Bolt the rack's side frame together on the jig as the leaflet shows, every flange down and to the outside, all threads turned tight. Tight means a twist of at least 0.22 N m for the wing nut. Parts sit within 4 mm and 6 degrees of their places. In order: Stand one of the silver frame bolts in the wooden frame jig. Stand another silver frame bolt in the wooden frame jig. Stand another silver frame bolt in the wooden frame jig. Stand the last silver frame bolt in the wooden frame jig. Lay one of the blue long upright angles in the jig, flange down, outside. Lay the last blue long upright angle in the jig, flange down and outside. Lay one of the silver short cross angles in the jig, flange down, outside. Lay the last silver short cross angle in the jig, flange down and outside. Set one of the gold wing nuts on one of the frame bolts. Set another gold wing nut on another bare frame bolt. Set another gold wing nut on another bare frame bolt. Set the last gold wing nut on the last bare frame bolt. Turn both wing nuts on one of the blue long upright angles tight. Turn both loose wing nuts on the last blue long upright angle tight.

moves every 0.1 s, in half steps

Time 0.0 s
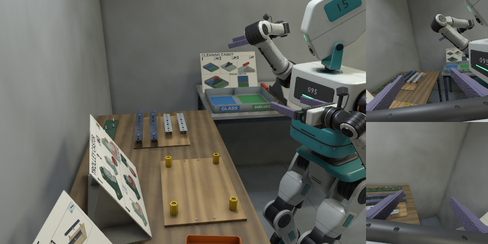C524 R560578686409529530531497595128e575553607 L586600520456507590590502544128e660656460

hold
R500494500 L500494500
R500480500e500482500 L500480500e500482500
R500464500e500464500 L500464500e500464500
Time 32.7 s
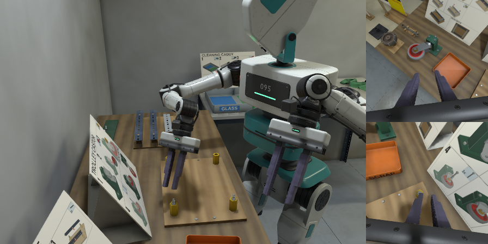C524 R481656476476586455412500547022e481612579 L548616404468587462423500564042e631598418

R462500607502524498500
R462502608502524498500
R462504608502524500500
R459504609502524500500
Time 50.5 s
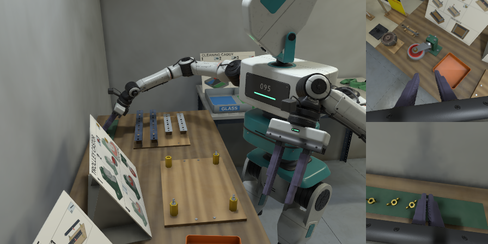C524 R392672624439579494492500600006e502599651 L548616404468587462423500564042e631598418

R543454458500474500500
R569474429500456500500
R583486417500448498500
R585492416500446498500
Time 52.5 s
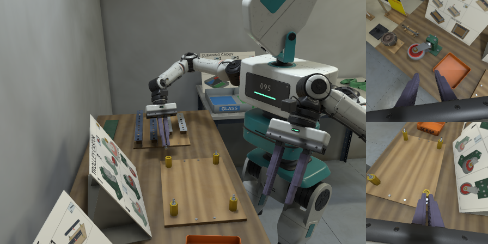C524 R477657548515579440403500476006e504595653 L548616404468586462423500564042e632598418

hold
R500500500500500500500
R500502498
R505508482
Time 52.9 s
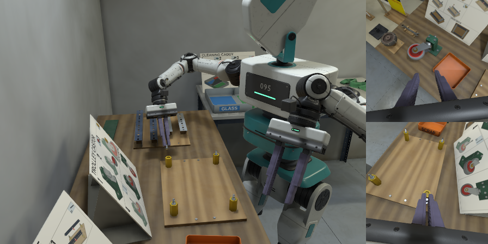C524 R477657547515579440403500476006e504596653 L548616404468586462423500564042e632598418

R507514467
R510516463
R509518469
R505518481
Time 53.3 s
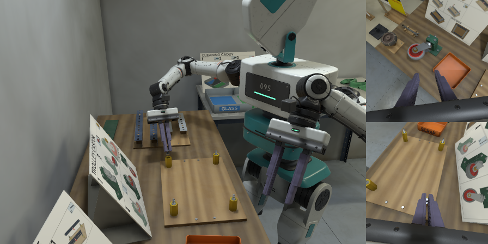C524 R479660540515579440403500476006e500599649 L548616404468587462423500564042e632598418

R501516492
R498516500
R500514500
R500508500
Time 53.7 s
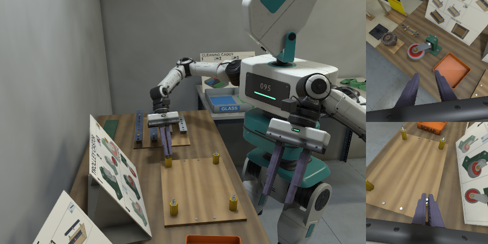C524 R479664539515579440403500476006e499600648 L548616404468586462423500564042e632598418

R500502500502500500500
hold
L500500500
R500502500500500500516
hold
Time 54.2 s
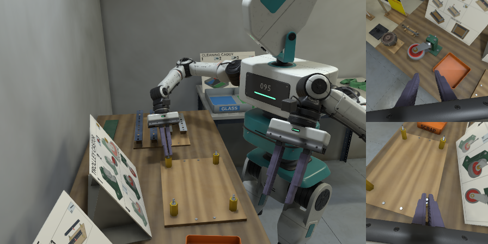C524 R479664539515579440403500476006e499600648 L548616404468586462423500564042e632598418

hold
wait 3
R500500500
hold
hold
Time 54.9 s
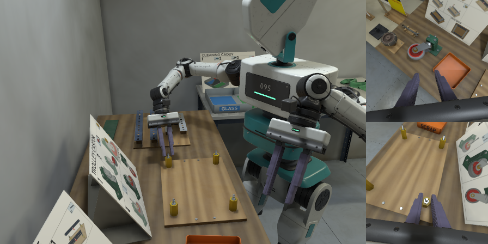C524 R479664539515579441403500476022e499601648 L548616404468586462423500564042e632598418

R498474502
R493450507500504500530
R481456521502524500500
R467476533504544501500
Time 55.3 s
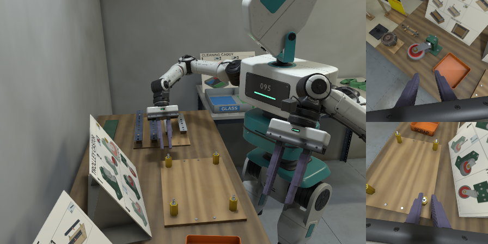C524 R476656542507580440401500488022e501598650 L548616404468586462423500564042e632598418

R459488542504556501500
R456494548504558501500
R456496550504558499500
R456496550504558499500
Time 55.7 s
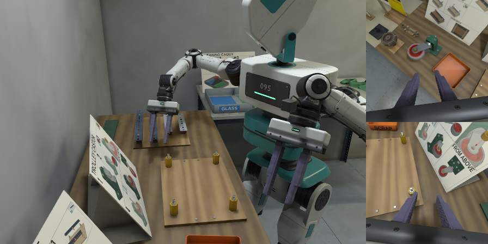C524 R467655553482582445405500531052e509591657 L548616404468586462423500564042e632598418

R460498553506558499500
R461498555505558497500e517492511
R463498557505558497500e513500510
R467498558505560497500
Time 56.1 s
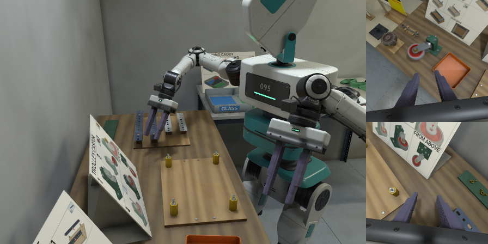C524 R458654565463584460427500568052e514589660 L548616404468587462423500564042e632598418

R469498556505560497500
R473500557503558496500
R475500559503558496500
R479500562503558496500
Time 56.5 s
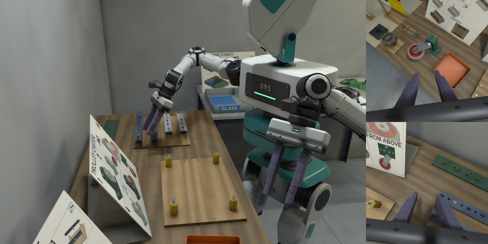C524 R453654578452586481464500593052e514589660 L548616404468586462423500564042e632598418

R483500560503558496500
R487502561501560494500
R489502563501560494500
R493502562501558496500
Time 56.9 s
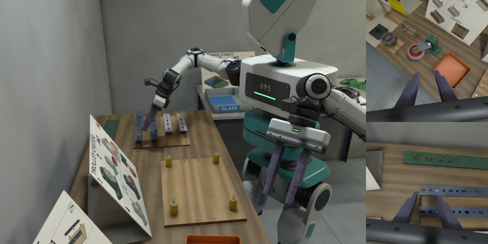C524 R450654591452588503507500600052e511590658 L548616404468586462423500564042e632598418

R495502562501558496500
R499502563501558496500
R503502563499558496500
R505504563499558496500
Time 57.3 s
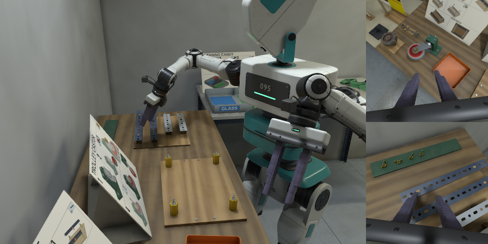C524 R450655605461589522549500587052e510591657 L548616404468586462423500564042e632598418

R506504566499558496500
R508504566499558496500
R513504565497556495500
R513504563496556497500
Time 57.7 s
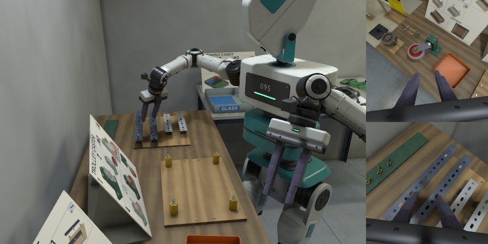C524 R452656619476591534581500558052e510591658 L548616404468586462423500564042e632598418

R513504559496558497500
R514504555496558497500
R514506553496556499500
R513506548498550500500
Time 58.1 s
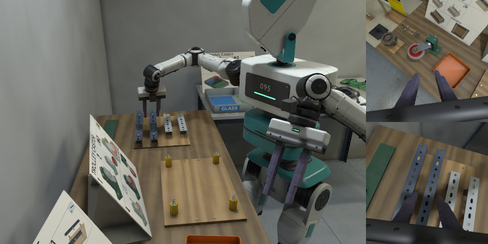C524 R455657631493592538598500518052e512590659 L548616404468586462423500564042e632598418

R507502531498530500500
hold
hold
R500500498
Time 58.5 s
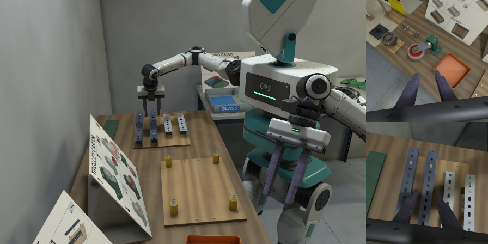C524 R455657634496593537600500510052e513589659 L548616404468586462423500564042e632598418

R500504500
R500520500
R500536498
R502546498
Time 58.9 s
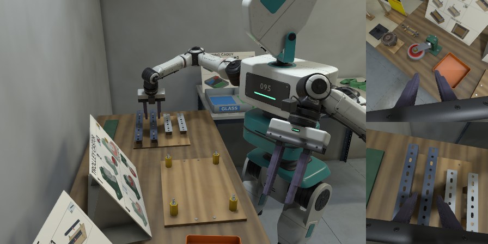C524 R455663633496593537599500510052e513589659 L548616404468586462423500564042e632598418

R500546500
R500540500
R500534500
R500526500
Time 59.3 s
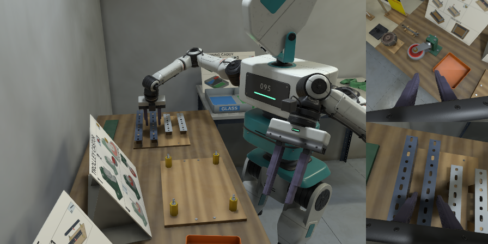C524 R456671634496593537600500510052e511590658 L548616404468586462423500564042e632598418

R500516500
R500506498500500500500
hold
R500500500
R500500500500500500460
R500500500500500500460
R500500500500500500460
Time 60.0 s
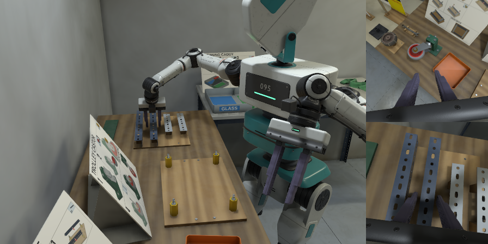C524 R456673633497593538600500510052e511591658 L548616404468586462423500564042e632598418

hold
hold
R500500500500500500463
hold
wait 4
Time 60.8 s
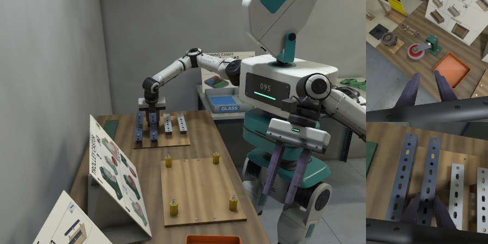C524 R456673633497593538600500510035e511591658 L548616404468586462423500564042e632598418

R500470500
R501440496500498500500
R505426479500486500500
R509430455500468500500
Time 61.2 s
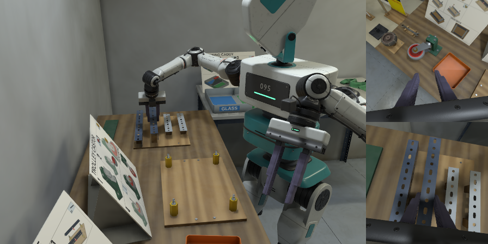C524 R456663632495593537599500514035e512589659 L548615404468586462423500564042e631598418

R510436433502454500500
R516448419500446500500
R521458414500444500500
R523464414500444498500
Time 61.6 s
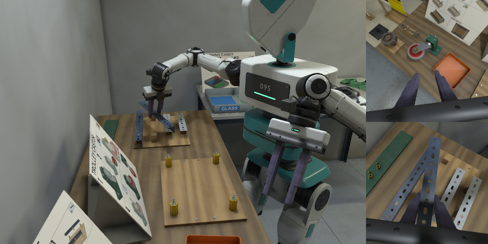C524 R460651615480592533586500551035e511590658 L548616404468586462423500564042e631598418

R525468415500444498500
R527472413498442498500
R529476413498442500500
R531478414500444500500
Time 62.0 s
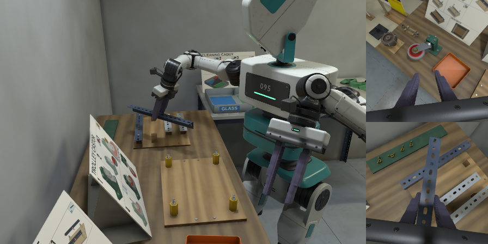C524 R465645596469593521556500583035e506593654 L548616404468586462423500564042e631598418

R531482414500444498500e464512468 Le500500498
R531484414500444498500e463508466
R531486412498444500500
R533490412500442500500
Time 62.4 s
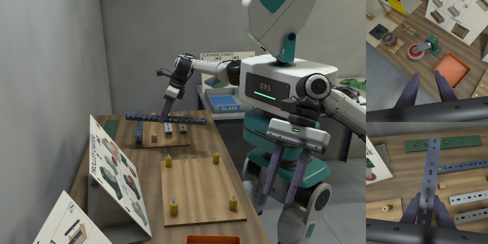C524 R472642577463593506516500599035e498596647 L548616404468587462423500564042e631598418

R531494412500442498500
R529496413500444498500
R527498413498444500500
R526500411498444500500
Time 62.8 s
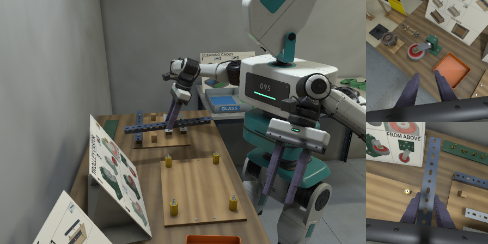C524 R479641558464593490472499596035e490599636 L548616404468587462423500564042e631598418

R521502412500444500500e471510449
R515504411500444500500e475506454
R509508410498442500500e481512455
R505512410498444500500e481518451
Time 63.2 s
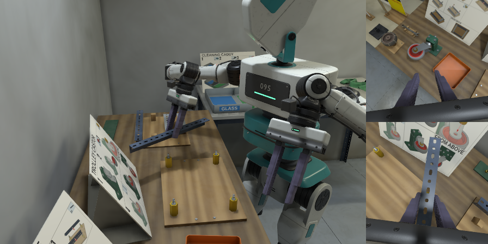C524 R482643539472593476434499575035e484602625 L548616404468586462423500564042e631598418

R498516407498444500500e482518443
R490520403498446500500
R485524409498448500500
R482526414498448502500
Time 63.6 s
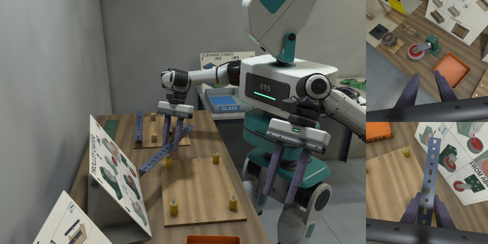C524 R481647518486593467409501541035e480606612 L548616404468586462423500564042e631598418

R480526418500446502500
R479528422500446502500
R477528426498450500500
R479524436498460500500
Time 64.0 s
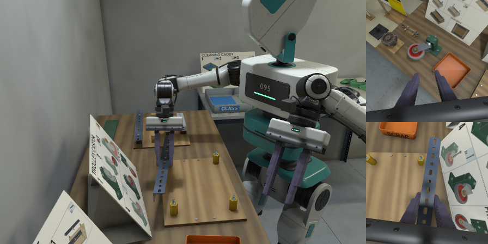C524 R477654501501593464400501501035e479609598 L548616404468586462423500564042e631598418

R487512464498478502500
R496502489
R498498502
R498498502500500500500
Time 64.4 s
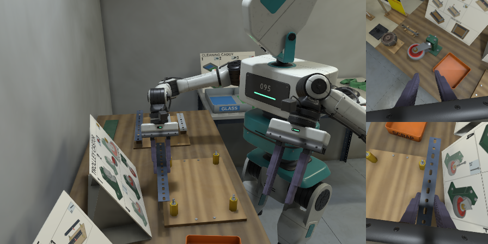C524 R475656496503593463400500491035e479610594 L548616404468586462423500564042e631598418

hold
hold
R516500515
R531506525498500500500
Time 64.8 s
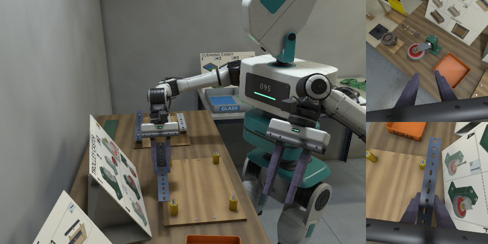C524 R476656497504593463400500490035e479610595 L548616404468587462423500564042e631598418

R534510527
R531514525498498500500
R518520515
R507526505
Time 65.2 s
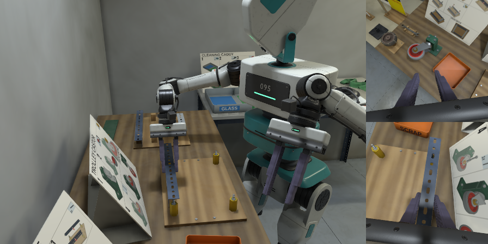C524 R482660502504592461401500490035e480613601 L548616404468587462423500564042e631598418

R500526500
R500526500
R500520502
R500512502
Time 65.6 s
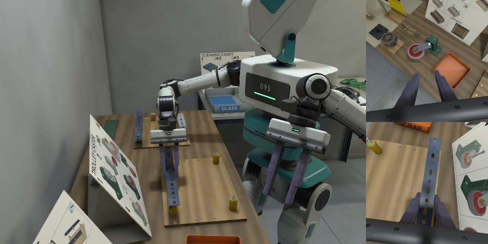C524 R482665502504592462401500490035e481615602 L548616404468587462423500564042e631598418

R500508500
R500506500
R500502500
hold
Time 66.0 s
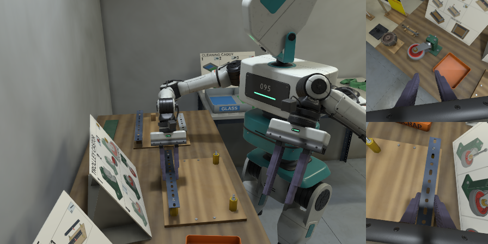C524 R482667502504592462401500490035e481616602 L548616404468587462423500564042e631598418

hold
R500508500
R502516500
R502516500
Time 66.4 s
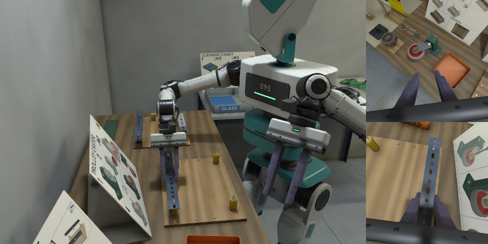C524 R482669502504592462401500490035e481617602 L548616404468587462423500564042e631598418

R500508502
R500504502
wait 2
R500502500500500500515
hold
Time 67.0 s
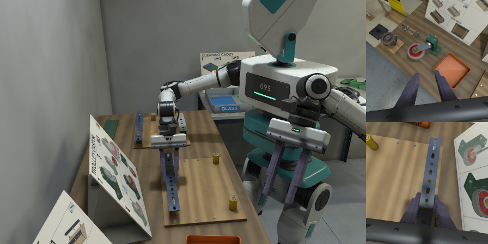C524 R482670502504592462401500490035e481617602 L548616404468586462423500564042e631598418

hold
hold
hold
hold
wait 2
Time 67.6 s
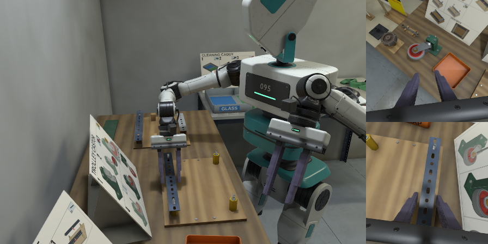C524 R482671502504592462401500490050e482617602 L548616404468587462423500564042e631598418

R500470502
R497442508500502500503
R489438535
R478452567502500500500
